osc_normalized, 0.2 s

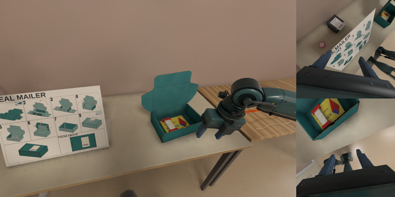R 359 -278 161, 14 9 -99, -15 -98 -11, 65. L 530 465 348, 31 -40 -86, -80 -61 0, 85. Base. Camera 116 -12 528, 81 -12 -58, -14 -99 0

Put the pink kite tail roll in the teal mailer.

[0.000, 0.000, 0.000, 0.000, 0.000, 0.000, -0.19, 0.000, 0.000, 0.000, 0.000, 0.000, 0.000, -0.54, 0.031, 0.216, -0.084]
